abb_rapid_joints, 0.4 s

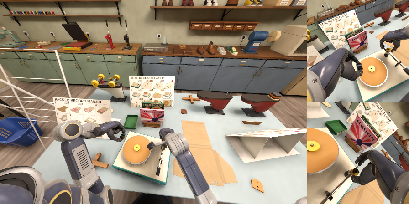R joints -17 4 -17 114 -11 -83 18, 404 -30 142, 1 -1 -100, 97 24 1, 42, tips 14 17 125, 24 73 125, 7 74 126, -10 40 66, -21 39 59. L joints 15 10 15 126 43 -113 -9, 364 194 239, -10 -41 -91, -97 23 1, 9, tips 14 -31 124, 15 -65 125, 7 -45 63, -10 -43 55, -22 -42 50. Torso joints 691. Base. Camera 114 7 737, 73 6 -69, 8 -100 0
T_ROB_R: MoveAbsJ [-16.5,4.0,-17.1,114.1,-11.4,-82.6,17.9], vmax, fine, tool0;
T_ROB_R: g_MoveTo 41.9;
T_ROB_R: Set_thumb [14.3,16.6,124.7];
T_ROB_R: Set_index [23.8,73.3,125.5];
T_ROB_R: Set_middle [6.7,73.6,125.6];
T_ROB_R: Set_ring [-9.8,40.1,66.1];
T_ROB_R: Set_little [-21.1,39.3,59.2];
T_ROB_L: MoveAbsJ [14.9,9.7,15.0,126.4,42.8,-113.3,-9.3], vmax, fine, tool0;
T_ROB_L: g_MoveTo 9.2;
T_ROB_L: Set_thumb [14.0,-30.5,123.8];
T_ROB_L: Set_index [15.0,-64.8,124.9];
T_ROB_L: Set_middle [6.8,-44.6,62.8];
T_ROB_L: Set_ring [-9.7,-43.1,55.5];
T_ROB_L: Set_little [-21.7,-41.6,50.5];
Set_torso [690.8];
Set_base [0.0,0.0,0.0];

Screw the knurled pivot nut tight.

T_ROB_R: MoveAbsJ [-17.5,6.8,-17.8,111.5,-11.5,-83.1,19.6], vmax, fine, tool0;
T_ROB_R: g_MoveTo 30.4;
T_ROB_R: Set_thumb [15.6,22.7,123.8];
T_ROB_R: Set_index [23.8,73.4,125.5];
T_ROB_R: Set_middle [6.7,73.7,125.5];
T_ROB_R: Set_ring [-9.9,40.0,65.9];
T_ROB_R: Set_little [-21.7,39.5,59.1];
T_ROB_L: MoveAbsJ [14.8,9.9,15.0,126.2,42.7,-113.3,-9.2], vmax, fine, tool0;
T_ROB_L: g_MoveTo 0.0;
T_ROB_L: Set_thumb [15.7,-47.9,118.6];
T_ROB_L: Set_index [18.0,-46.0,118.7];
T_ROB_L: Set_middle [6.7,-44.1,63.5];
T_ROB_L: Set_ring [-9.9,-42.9,55.6];
T_ROB_L: Set_little [-21.2,-41.2,50.9];
Set_base [-0.1,0.1,0.0];
